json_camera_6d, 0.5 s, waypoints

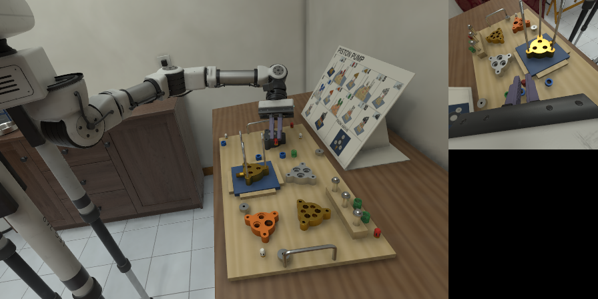R 164 -42 804, -8 95 -31, -96 1 29, 11. Base. Camera 504, -17 -84 -52
{"arm": {"position": [0.164, -0.042, 0.804], "rotation": [-0.277, -0.321, -0.906, -0.957, 0.014, 0.288], "gripper": 0.011}, "base": [0.000, 0.000, 0.000]}

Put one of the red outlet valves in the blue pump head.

{"arm": {"position": [0.080, -0.001, 0.725], "rotation": [-0.408, -0.330, -0.851, -0.881, -0.104, 0.462], "gripper": 0.008}, "base": [0.000, 0.000, 0.000]}
